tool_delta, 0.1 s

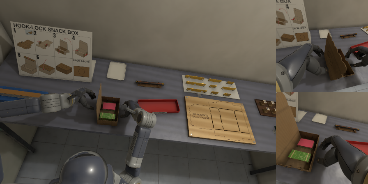R 42 839 435, -47 88 4, 17 4 99, 35, tips 15 21 124, 24 72 126, 6 72 125, -9 40 66, -21 39 59. L -120 766 440, 59 81 -1, 7 -6 -100, 50, tips 15 -14 125, 24 -79 126, 6 -80 125, -10 -41 66, -21 -39 60. Base. Camera 884, 12 82 56, 99 -15 0

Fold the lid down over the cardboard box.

R500500501500500500501t500500500i500500500m500501500r500500500l500501500 L500500500t500500500i500500500m500500500r500500500l500500500 B500500500
